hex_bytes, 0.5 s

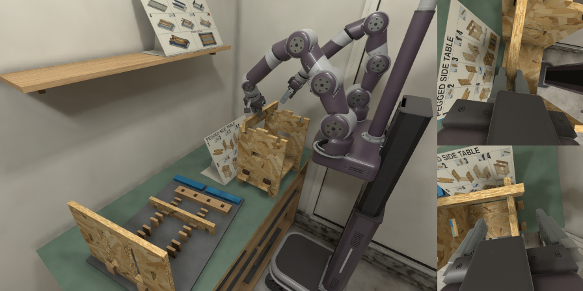R 380 427 1209, -36 89 27, 60 0 80, 94. L 206 469 1095, 32 85 42, 79 1 -62, 18. Base. Camera 1678, 0 52 85, 100 0 0

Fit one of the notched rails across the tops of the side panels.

8008008008008008000097B080288F800800800FFE800800800
